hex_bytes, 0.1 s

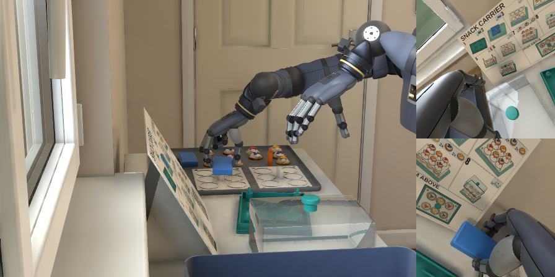R 35 516 1706, 0 100 0, -100 0 1, 44, tips 15 17 124, 24 76 125, 6 76 125, -10 43 56, -22 42 51. L 225 359 1381, 0 100 0, 97 0 22, 96, tips 15 12 123, 21 -106 124, 4 -106 125, -13 -107 122, -28 -104 102. Base. Camera 1411, 0 26 97, 100 0 0

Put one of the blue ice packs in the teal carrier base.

8CC72C81F7FC80482CB34800800800800800800800800800800800800800800800800800800800800800000800800800800800800800800800800800800800800800800800800
